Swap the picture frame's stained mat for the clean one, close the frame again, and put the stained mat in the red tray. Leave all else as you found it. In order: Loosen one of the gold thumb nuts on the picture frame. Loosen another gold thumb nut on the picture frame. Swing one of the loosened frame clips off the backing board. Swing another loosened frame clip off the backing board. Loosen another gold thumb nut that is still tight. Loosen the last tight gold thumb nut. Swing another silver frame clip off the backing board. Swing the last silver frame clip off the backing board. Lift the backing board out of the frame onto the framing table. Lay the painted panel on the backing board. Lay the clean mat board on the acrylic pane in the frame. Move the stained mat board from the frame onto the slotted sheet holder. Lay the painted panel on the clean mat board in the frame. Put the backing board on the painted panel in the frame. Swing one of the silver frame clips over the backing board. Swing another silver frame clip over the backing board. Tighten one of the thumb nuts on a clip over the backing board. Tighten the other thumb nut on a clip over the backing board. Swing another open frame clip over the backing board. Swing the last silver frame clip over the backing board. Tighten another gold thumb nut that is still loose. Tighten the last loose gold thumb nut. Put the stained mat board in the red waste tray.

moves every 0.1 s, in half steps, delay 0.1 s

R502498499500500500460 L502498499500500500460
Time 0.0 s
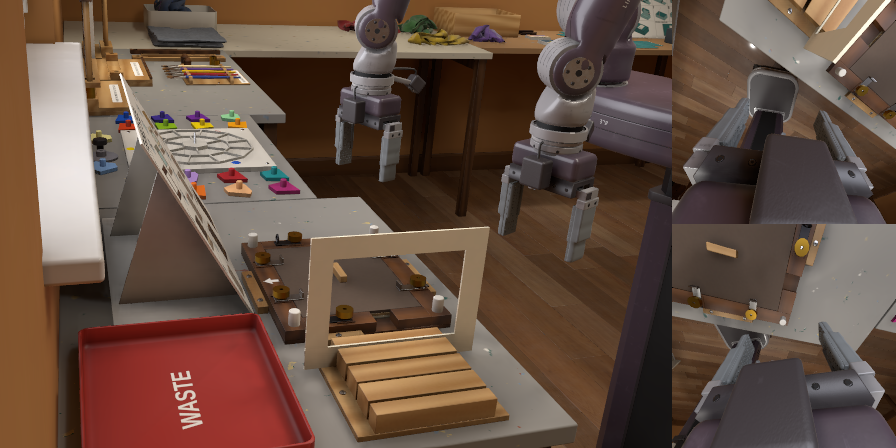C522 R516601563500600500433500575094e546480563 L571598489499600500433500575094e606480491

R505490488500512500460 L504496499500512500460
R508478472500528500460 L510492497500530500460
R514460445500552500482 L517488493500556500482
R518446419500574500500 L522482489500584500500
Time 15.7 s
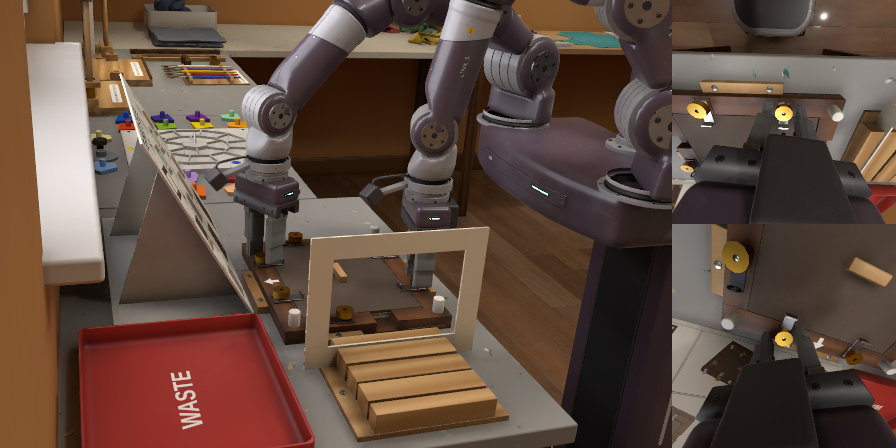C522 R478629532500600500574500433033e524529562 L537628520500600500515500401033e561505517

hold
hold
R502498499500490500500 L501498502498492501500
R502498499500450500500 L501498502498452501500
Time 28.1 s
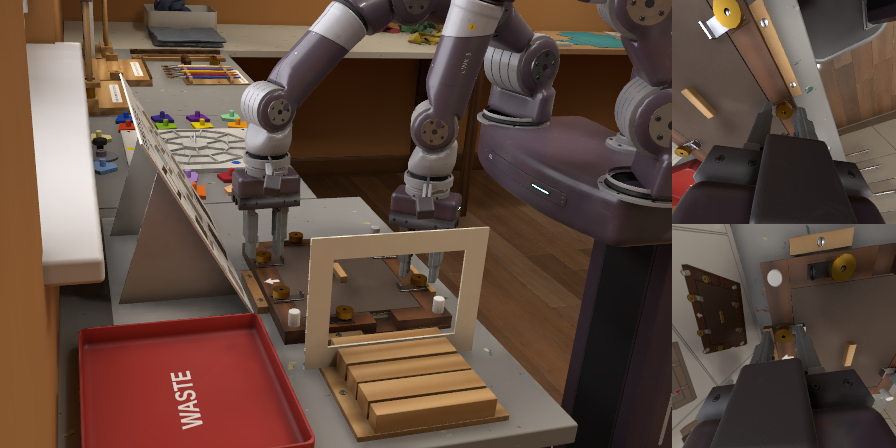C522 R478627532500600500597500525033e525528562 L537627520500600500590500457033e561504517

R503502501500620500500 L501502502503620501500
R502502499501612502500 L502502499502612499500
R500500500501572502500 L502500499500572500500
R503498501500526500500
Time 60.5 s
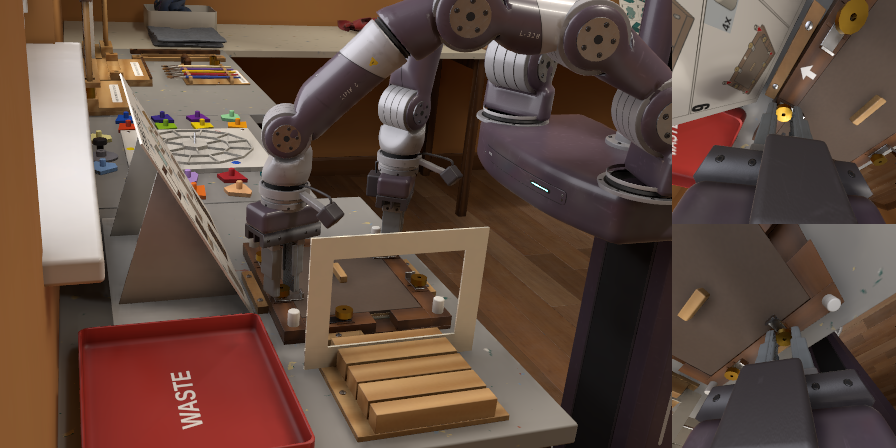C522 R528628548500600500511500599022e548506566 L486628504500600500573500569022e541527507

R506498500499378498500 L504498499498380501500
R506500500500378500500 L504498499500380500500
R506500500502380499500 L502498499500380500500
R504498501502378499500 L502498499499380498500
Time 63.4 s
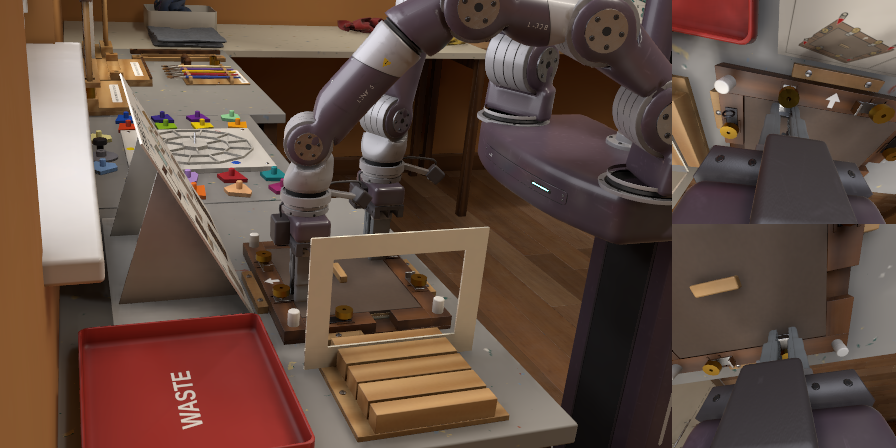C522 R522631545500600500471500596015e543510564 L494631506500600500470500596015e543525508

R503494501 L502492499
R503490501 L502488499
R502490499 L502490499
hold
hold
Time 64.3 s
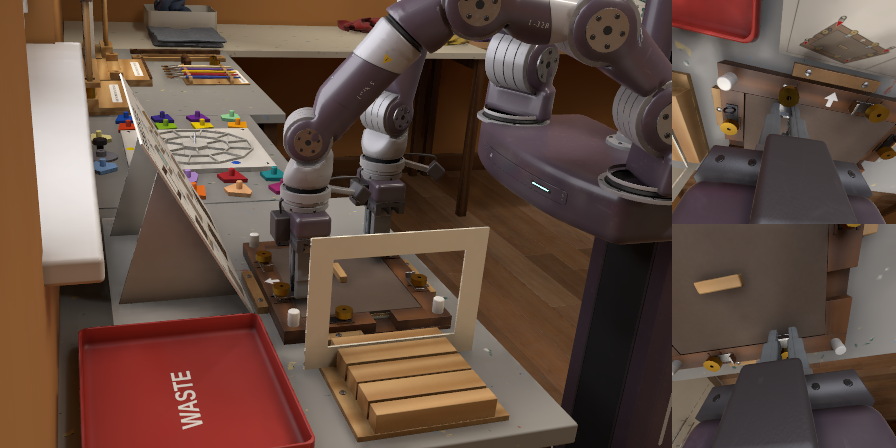C522 R522630545500600500467500594015e544509565 L493629506501600500466500594015e544524508

R505498490500462500500 L496498508501462502500
R505498490500462500500 L496498508501460502500
R508498491500462500500 L496498508500462500500
R508498493500462500500 L496498508500462500500
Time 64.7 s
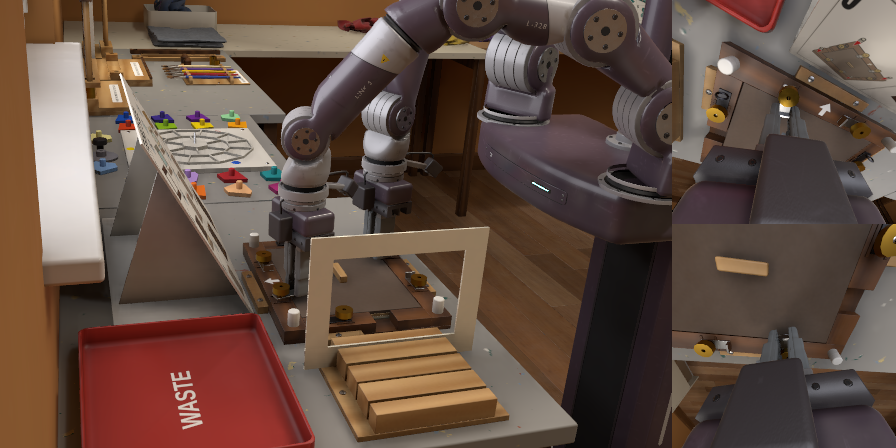C522 R523630543501600500442500581015e545509564 L492629508500600500441500581015e543524509

R508498493500462500500 L496498508500462500500
R508498493500462500500 L494498506500462500500
R510500493500462500500 L494498506501462502500
R511500494500462500500 L493498504499462503500
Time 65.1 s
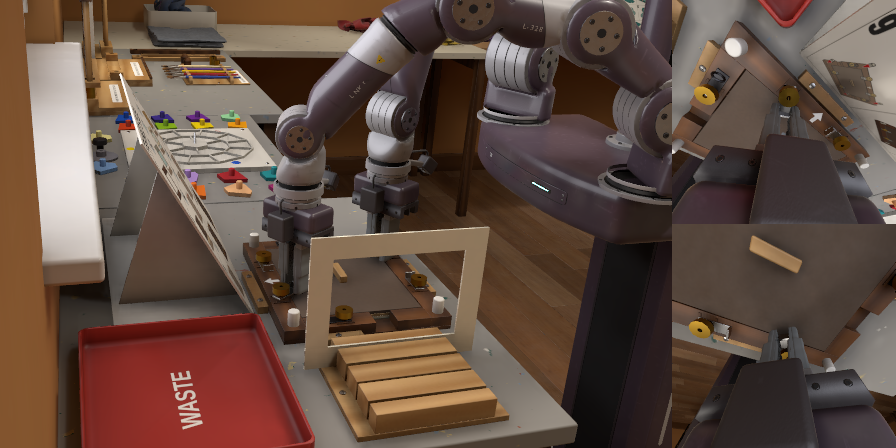C522 R524630542500600500421500561015e546509563 L491629509501600500421501561015e543525510

R511498494500462500500 L493498504498462501500
R511498496498462501500 L493498504500462500500
R511498496500462500500 L492498502501462502500
R511498496500462500500 L492500502501462502500
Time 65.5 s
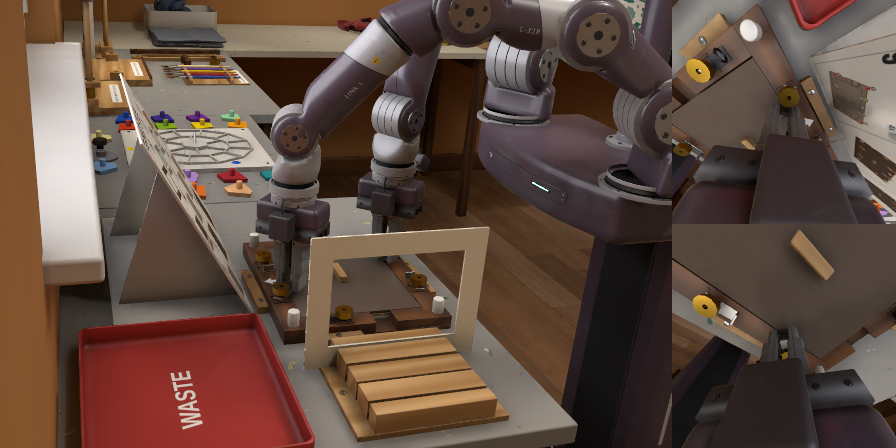C522 R526630541500600500407500536015e547509562 L489629510501600500407501536015e542527511

R511500496500462500500 L492500501498462501500
R512500498499462498500 L492500501498462501500
R512500498499464498500 L491500499501462502500
R512500498500464500500 L491500499501462502500
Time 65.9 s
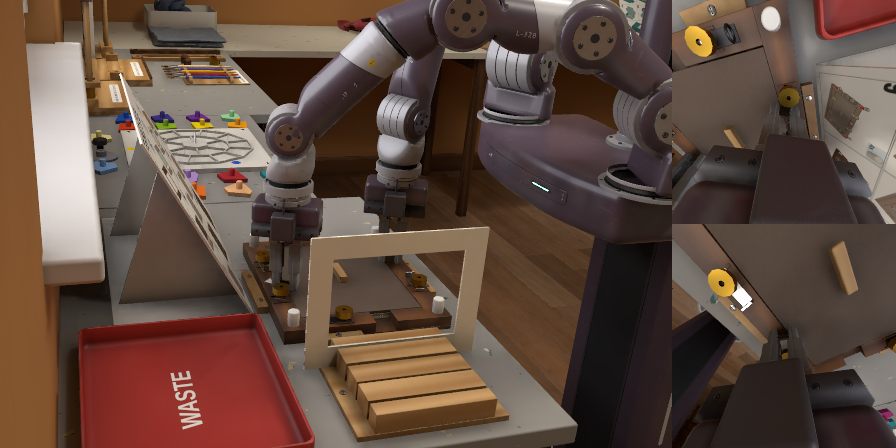C522 R528630540501600500400501509015e548509561 L487629511500600500400500508015e541528511

R513500500500462500500 L491500499498462501500
R513500500500462500500 L491500497498462501500
R513500500500462500500 L491500497500462500500
R511500501500470500512 L494500495500470500512
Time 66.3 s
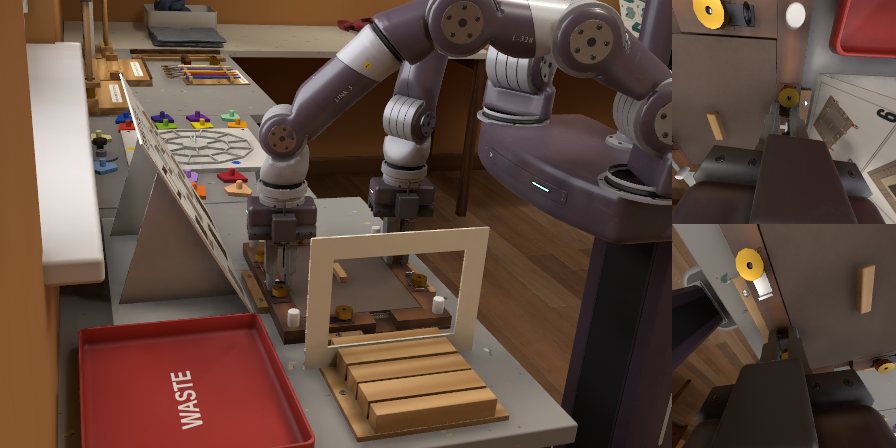C522 R530631540500600501402500480015e549509561 L485630511500600501402500480015e540530511

hold
hold
hold
hold
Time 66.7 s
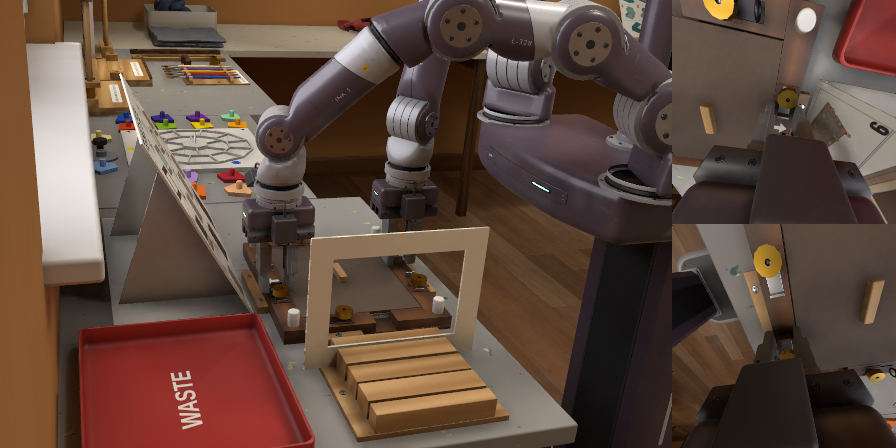C522 R531631540500600501404500471027e549509561 L484630510500600501405501470027e540531511

hold
hold
R500480500500500500509 L502484499500500500523
R494464495 L503468495
R465464476 L507454481
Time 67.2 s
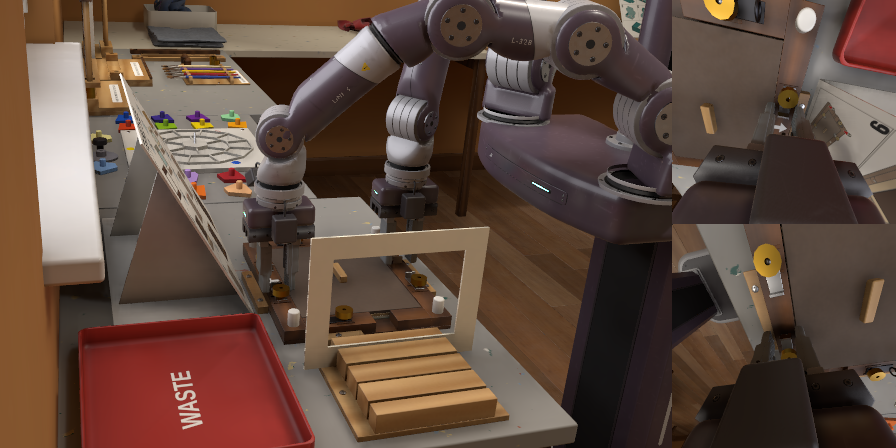C522 R531629540500600501404500471036e550508561 L484629510501600500404501471029e540530511

R436476457 L511448461
R418490446 L513456443500502500500
R416504447 L515470434
R429518455 L517478436
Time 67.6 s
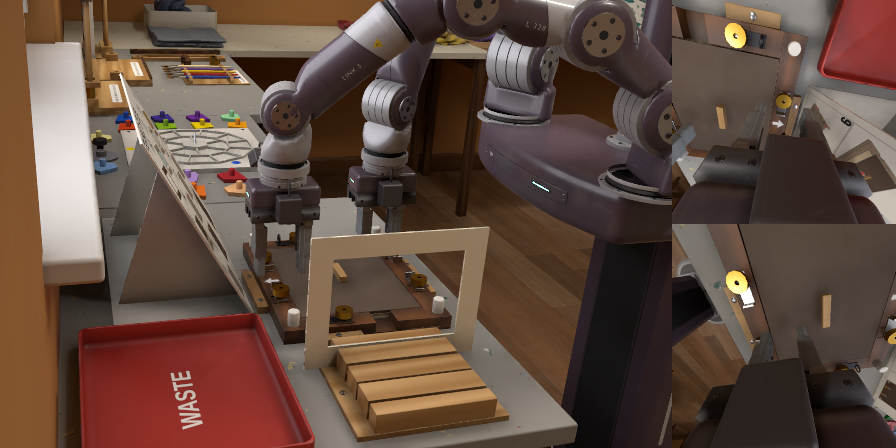C522 R519624533500600501404501471036e546508560 L486620503500600501404500471050e543523506

R448530468 L515484443
R472530484 L513488460
R491524497 L508494479
R501512502 L504496492
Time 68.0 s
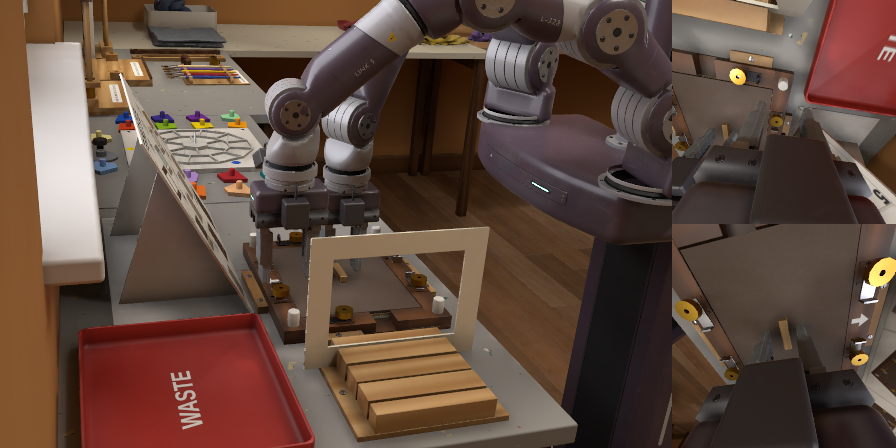C522 R507630525501600501404501471036e539518556 L489616491500600501404500471050e546520500

L502498499
hold
R503498501500500500490
hold
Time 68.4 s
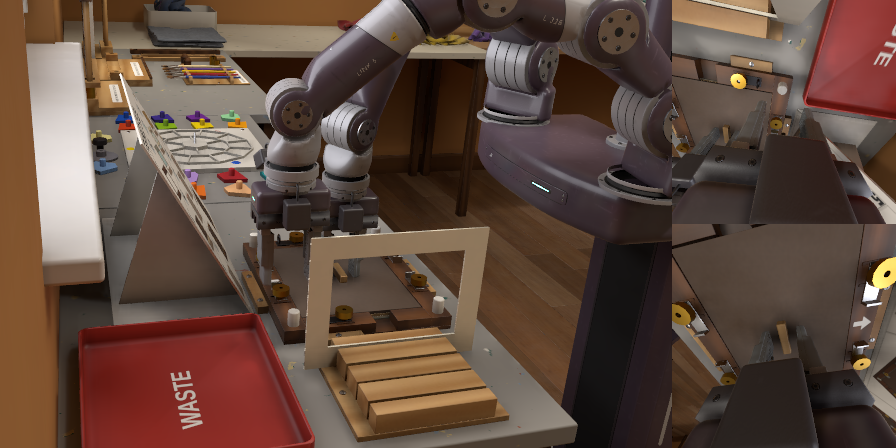C522 R507631526500600501404500471036e539519556 L489616489500600500404500471050e546520499

hold
hold
R501498502498500501474
hold
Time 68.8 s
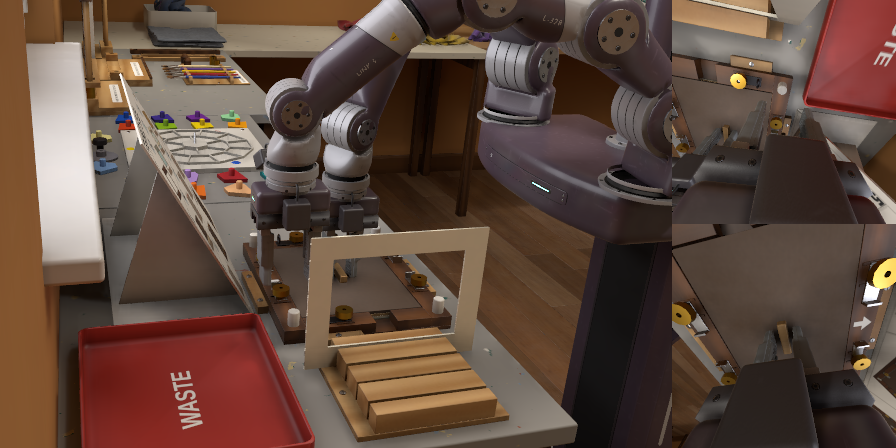C522 R507631526500600501404500471026e539519556 L489616489500600500404500471050e546520499

hold
hold
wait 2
R501486502
R501470502
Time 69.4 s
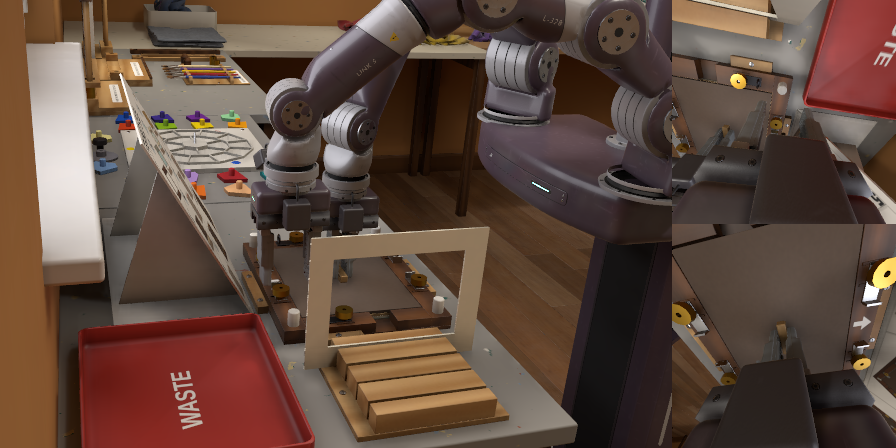C522 R507631526500600500404500471012e539519556 L489616489500600500404500471050e546520499

R501448504500502500500
R499436511502506499500
R487442544500522500500
R476460583500540500500
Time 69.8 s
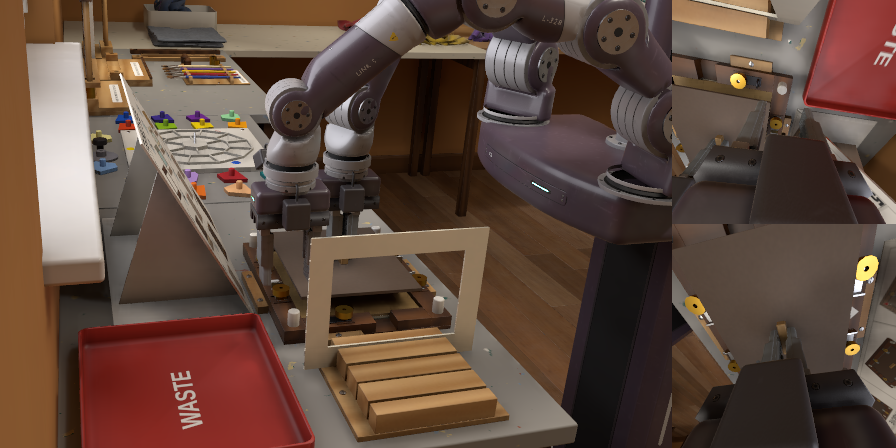C522 R507622526500600500404500473012e541512559 L489616489500600500404500471050e546520499

R471480606500558500500 L501498502
R470494610502570499500
R470500610502578499500
R469500608502584499500
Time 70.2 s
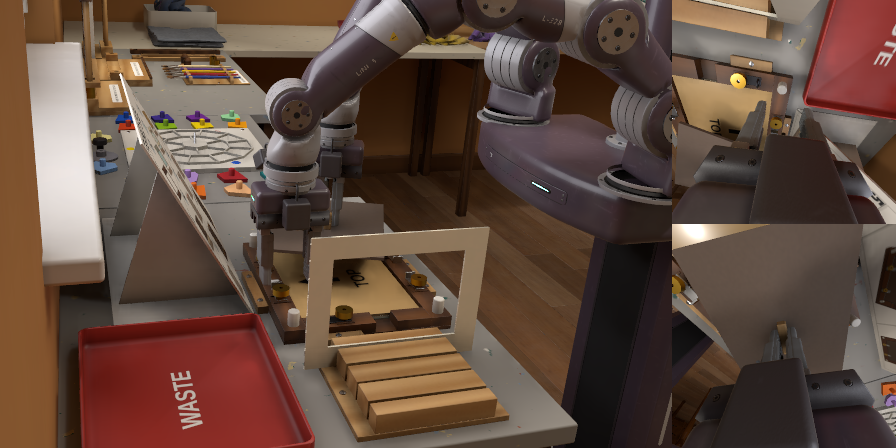C522 R501617546500600499401500512012e539506571 L489616489500600500404500471050e546520499

R469498608503586501500
R470498610503584501500
R470500610502582499500
R469504608502578499500
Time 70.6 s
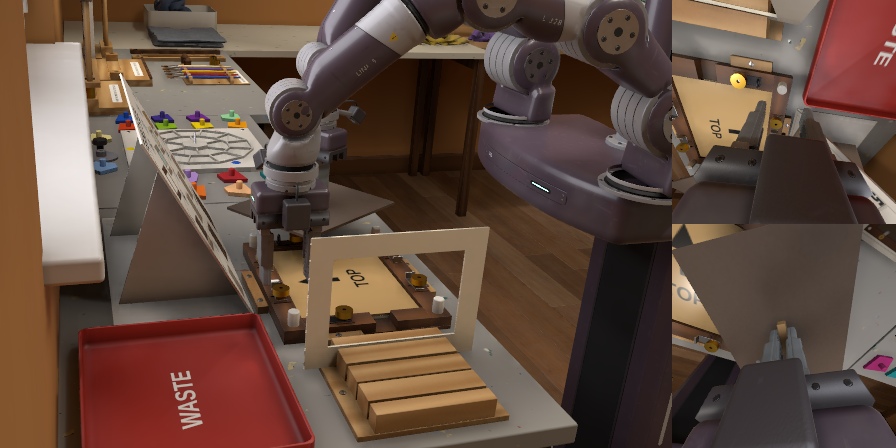C522 R494617569500600500426501567012e535504584 L489616489500600500404500471050e546520499

R471524600503562501500
R473546586503546501500
R482566562501528502500
R489572537501516502500
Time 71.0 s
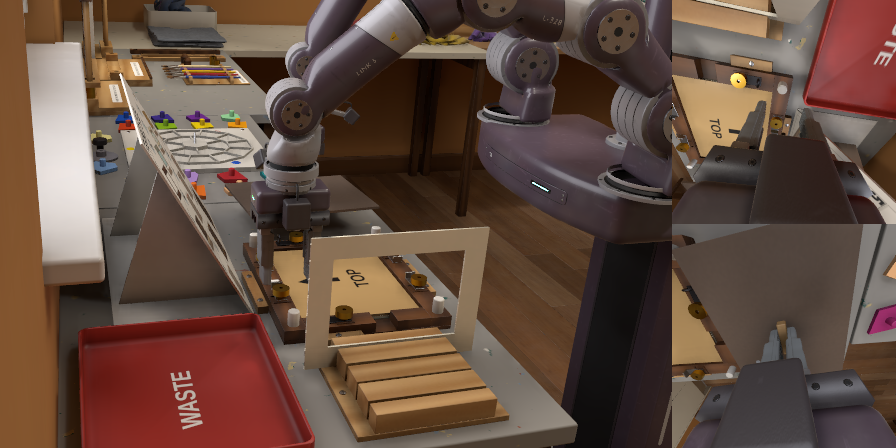C522 R488623590501600500465501594012e528508595 L489616490500600500404500471050e546520499

R497556518
R501532504
R502512499
R502504499500500500529
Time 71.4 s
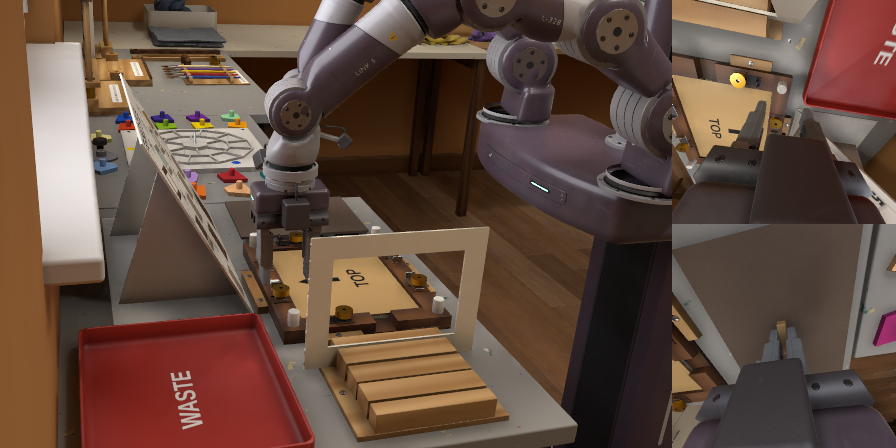C522 R486635595500600500471500596012e522517597 L489616490500600500404500471050e546520499

R502500499
hold
hold
hold
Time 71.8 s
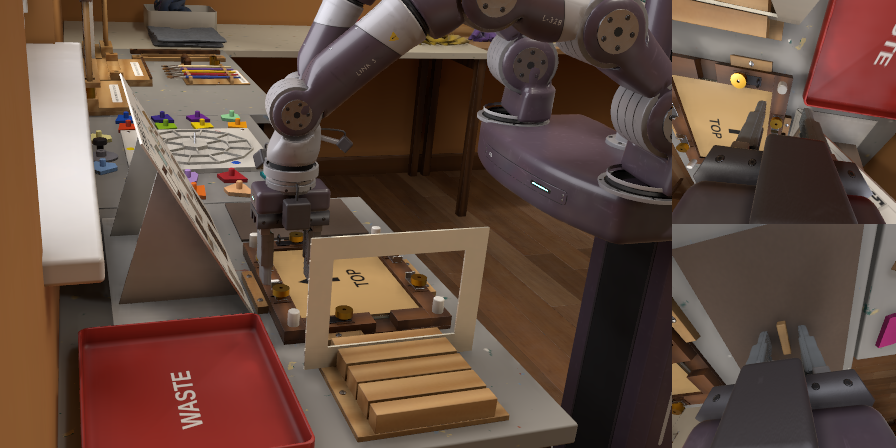C522 R486635595501600500471500596041e522517597 L489616490500600500404500471050e546520499

hold
R503480497500500500510 L513498506500516500500
R505462490 L524500517500534500500
R521454466 L540502527501556502500
R536454442 L554504531501576502500
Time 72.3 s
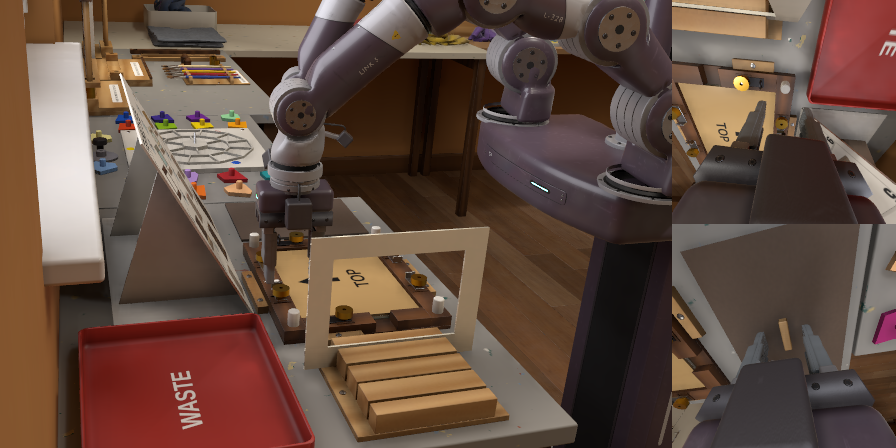C522 R487632594501600500471500596051e524515597 L491616491500600500401500483050e547518500

R546462427 L560504531500584500500
R547472418 L560506531502586499500
R546486414495500497500 L559508527508584504500
R544496408489500497500 L558508525511584509500
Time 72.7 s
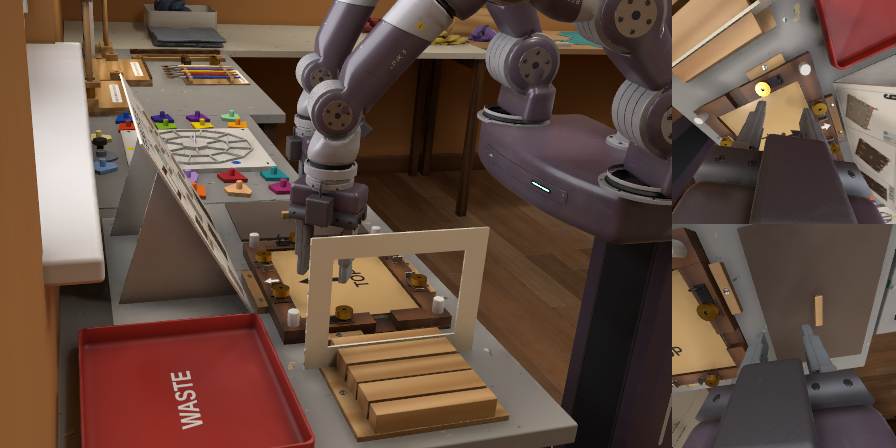C522 R495624580500600500471500596051e531507588 L503618498499600500409499541050e552512504

R540500403481500493500 L559508521517582514500
R537500404474500491500 L559508519521580514500
R530506415472500492500 L551518515521568514500
R522512430475500493500 L539528511518552511500
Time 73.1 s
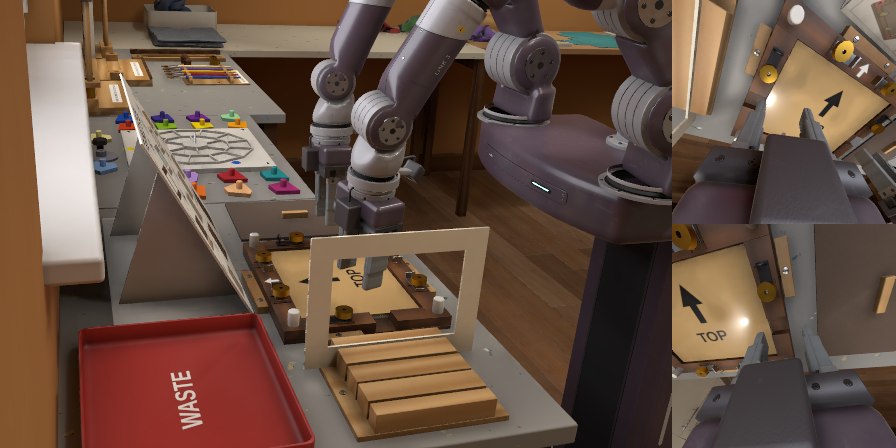C522 R503624560504599489472512595051e535507581 L515620503494599513448486584050e559507502

R514518458484500495500 L523530505511530507500
R506518486 L509524503505512503500
R502512499 L503514501
hold
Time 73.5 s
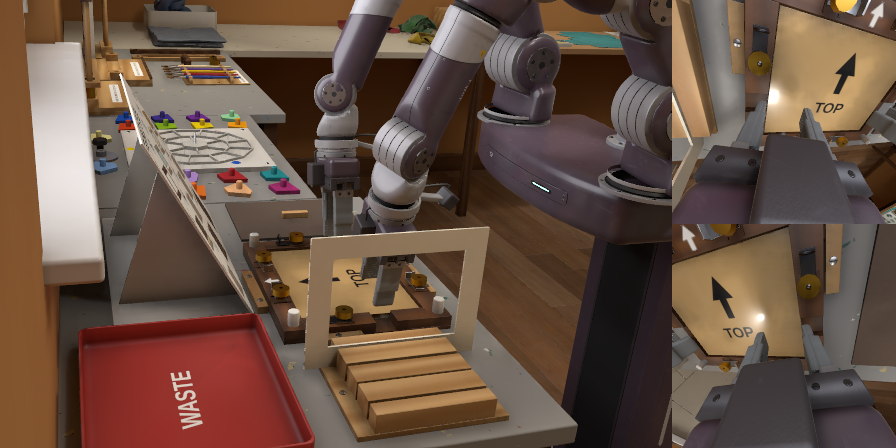C522 R506627550507597478472523593051e534511578 L520626504493597523472476593050e560511499

hold
L503498501
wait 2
R502500499 L503500501
R502504499498498501500 L503504501
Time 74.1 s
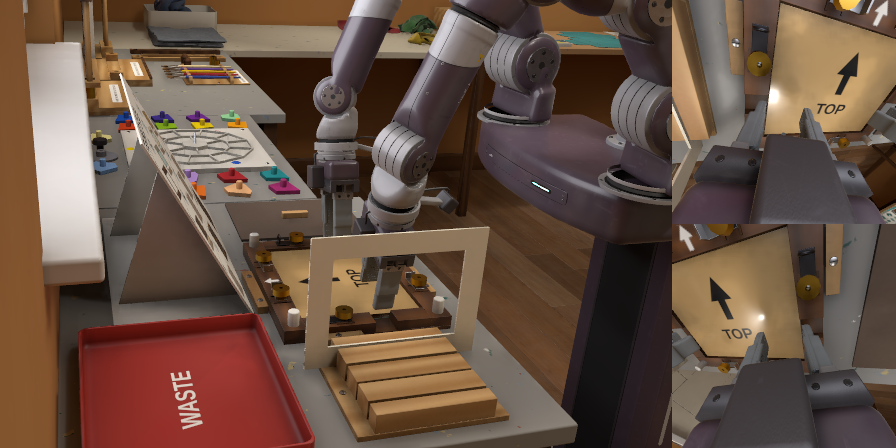C522 R506628550507597477472524593051e534511578 L520627504493597523472476593050e559511499

R503508501 L503508501
R503508501 L503508501
R503510501 L503508501
R502510499 L502510499
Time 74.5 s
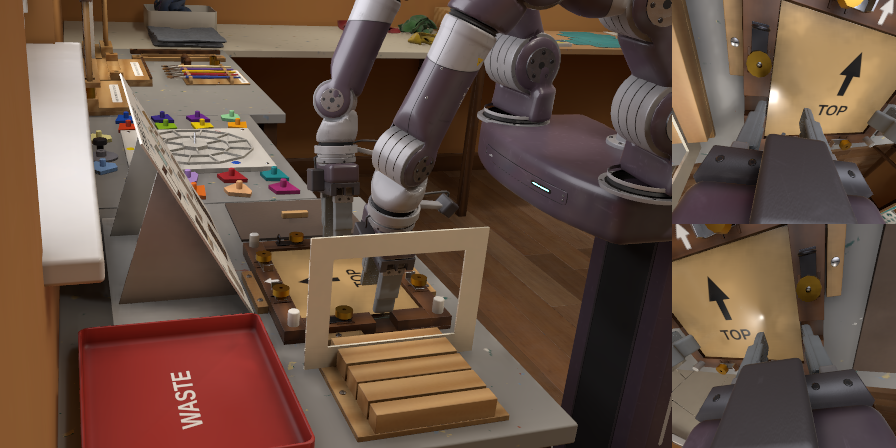C522 R506629550507597476472525593051e533512578 L520629504493597523472476593050e559513499

R500510500 L502510499
R500510500 L502510499
R501510502 L501510502
R503508501 L501510502
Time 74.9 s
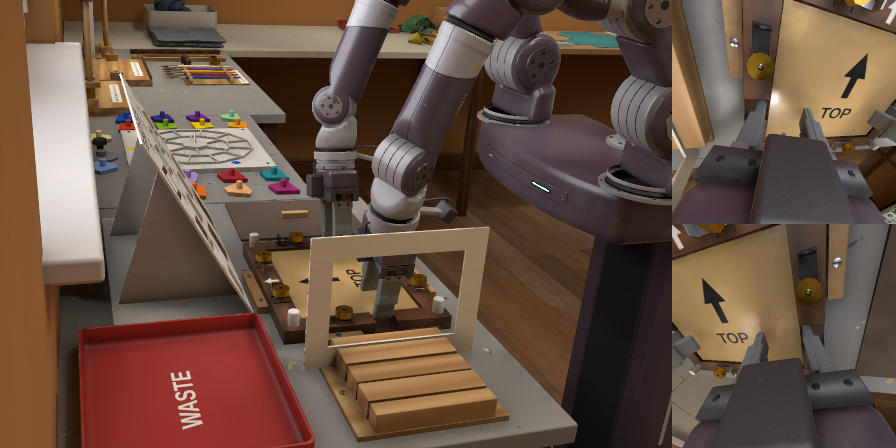C522 R506632550507597477472525593051e532514578 L520631504493597523472476593050e558514498

R503508501 L503508501
R502506499 L502506499
hold
hold
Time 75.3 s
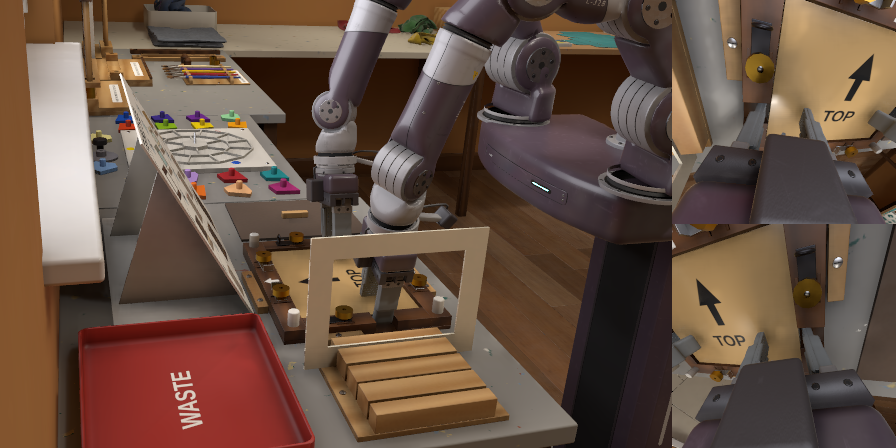C522 R506634550507597477472524593051e532516577 L520633504493597523472476593050e557516498

R502496499 L500496500
R502490499 L500490500
R501490497 L501490504
R503494497 L502494506
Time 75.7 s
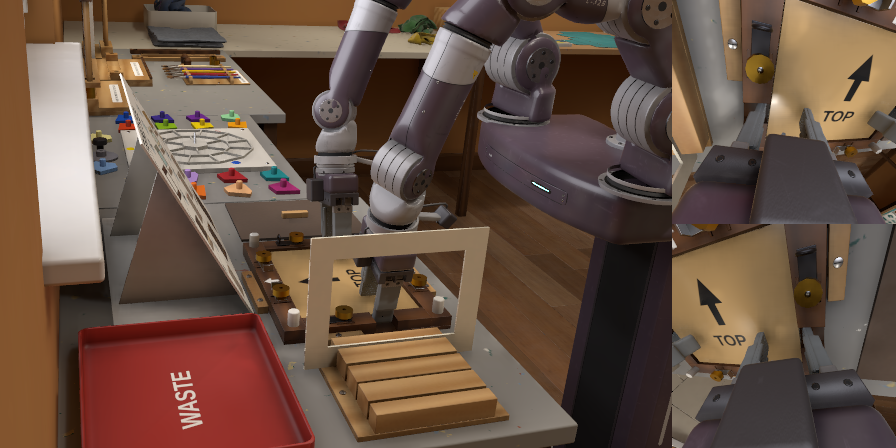C522 R506633550507597477472524593051e532515577 L520632504493597523472476593050e557515498

R505496494 L501498508
R504498492 L498498507
R505498494 L500498506
R504498492 L499498509
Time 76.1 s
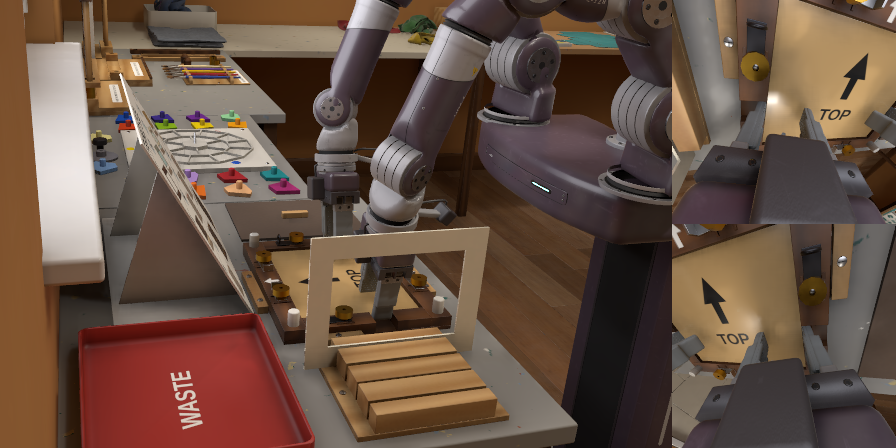C522 R506632549507597477472524593051e532515577 L520632505493597523472476593051e557515499

hold
hold
R505498494497500499500
hold
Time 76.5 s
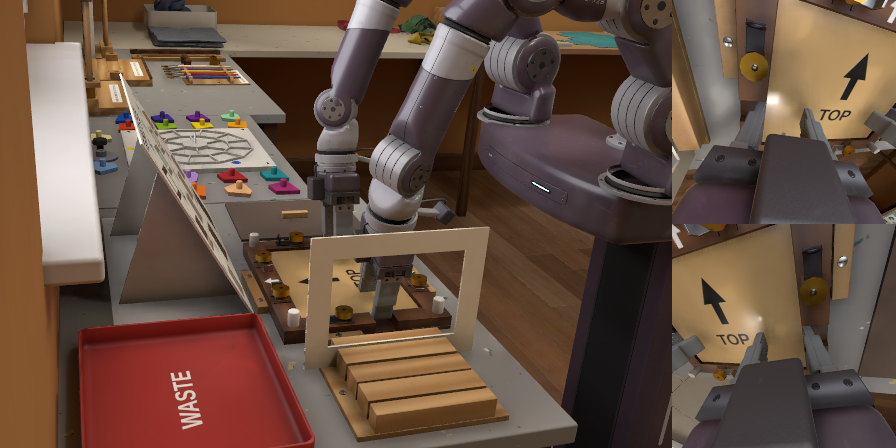C522 R506632549507597478472523593052e532515576 L520632506493597522472477593052e557515500

R505496494 L501496508
R504488492 L501486508
R504474492 L499474509
R504458492 L498458507
R503446497 L498446513
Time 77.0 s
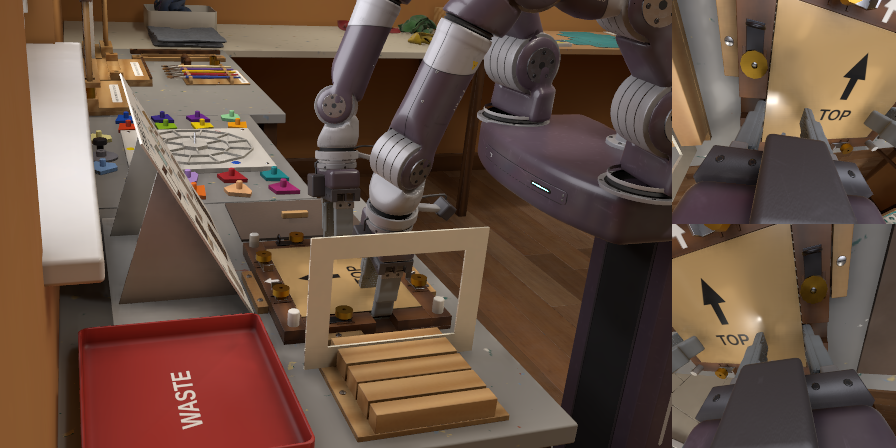C522 R507630549507597478472523593052e533513577 L520629506493597522472477593052e558513500

R496444520 L490444535
R487450546 L482452562
R481470567 L474470584
R477490579 L472488595
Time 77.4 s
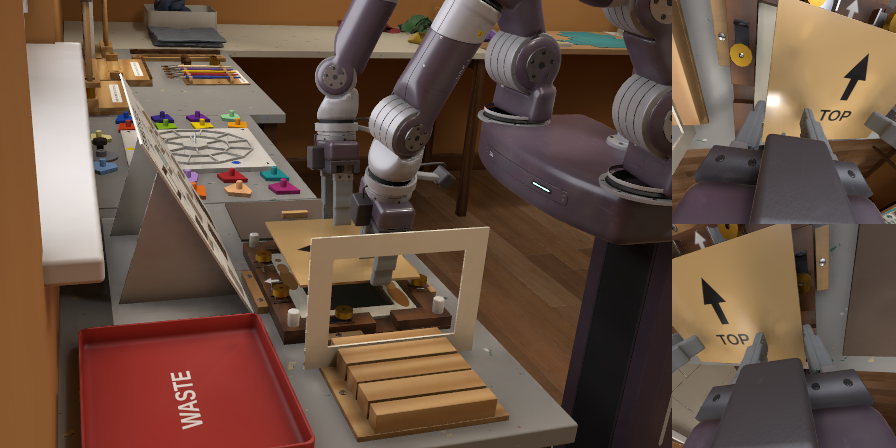C522 R505619555507597478472523593052e537505582 L518619511493597522472477593052e562506504

R476498583 L471496600
R476498583 L471498600
R478500583 L471496600
R480500582 L471496600
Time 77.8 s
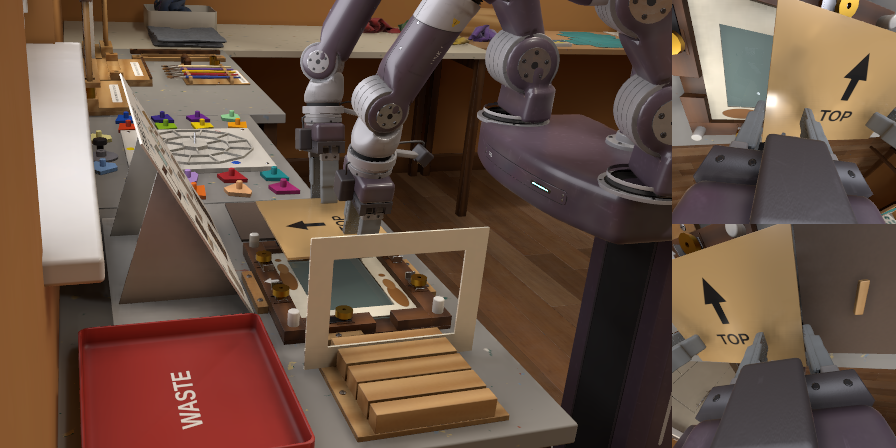C522 R499618573507597478472524593052e535504593 L513618530494598521471478593052e559507515

R480500582 L471496600
R478500583 L469498600
R478500583 L468496603
R480502582 L470496602
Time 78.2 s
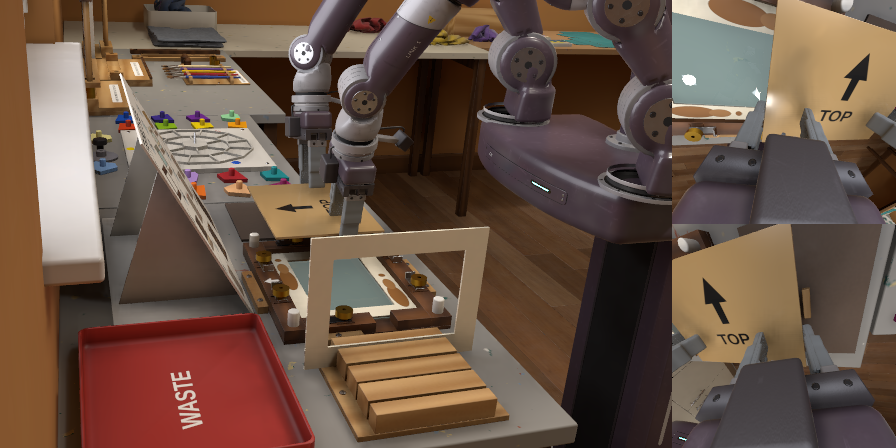C522 R493618592507597478472523593052e532506604 L507618549494598521471478593052e556510525

R480502582 L469498600
R481506578 L470502598
R486524561 L474520584
R491544543 L481538565
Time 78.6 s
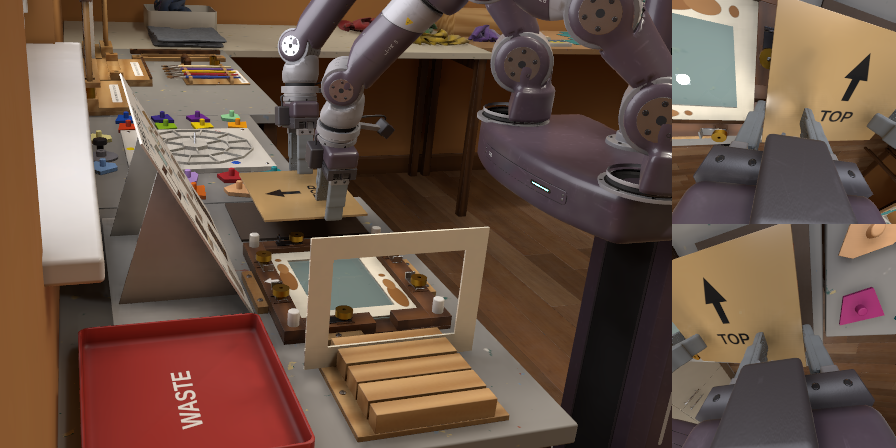C522 R488619611507597478472523593052e529510614 L501619568495598521471478593052e553517536

R498552520 L487544540
R503546503 L493540523
R508532493 L496526514
R510518491 L497514511
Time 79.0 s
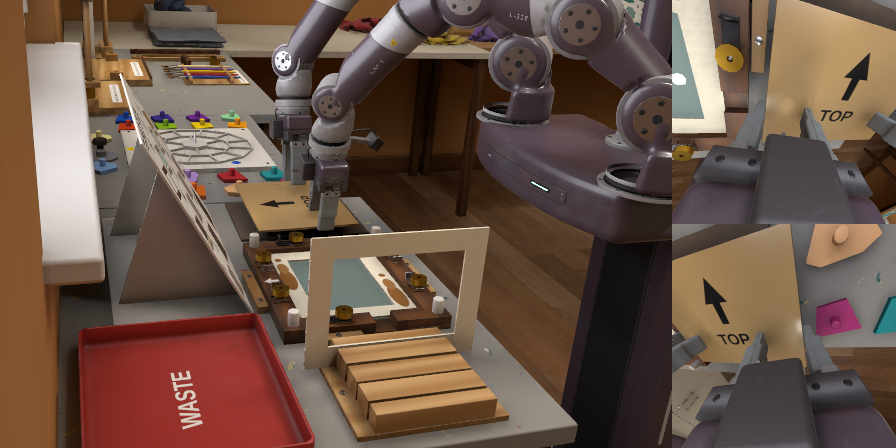C522 R485628619507597478472523593052e524518619 L499628576495598521471478593052e549526541

R508508491
R507504489 L497496509503500503500
L495496510
hold
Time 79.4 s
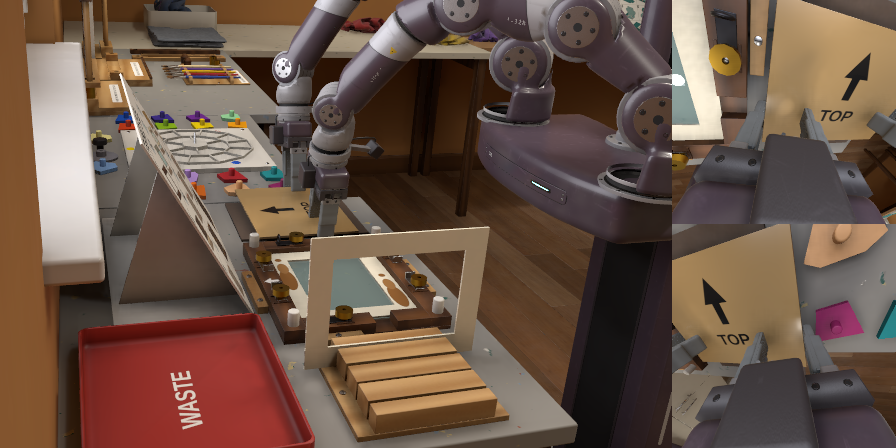C522 R485631619506597478472523593052e523519619 L499631576494598521471478593052e549527541

hold
R506500494 L497496505
R506500498 L500496500
R505500503 L501494497
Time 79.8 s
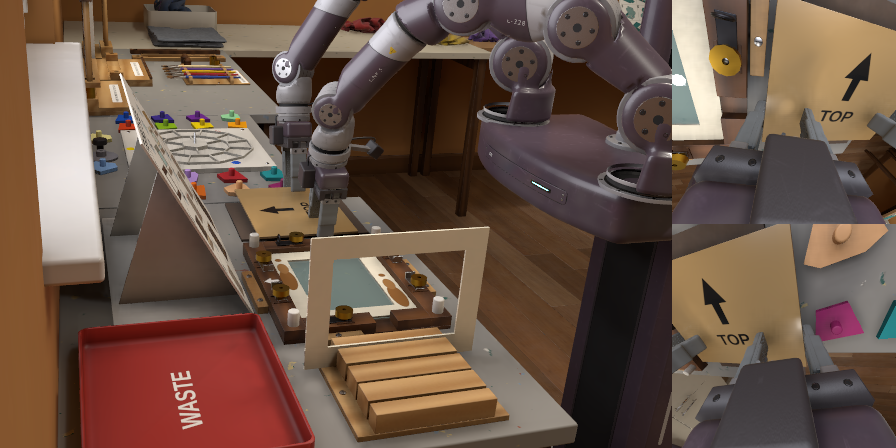C522 R485631619506597478472523593052e523520619 L499631576494598521471478593051e548527542

R504496505 L503492495
R501486504 L503486495
R507474496500498500500 L507474489498500501490
R540456468506484500500 L526454462479502492500
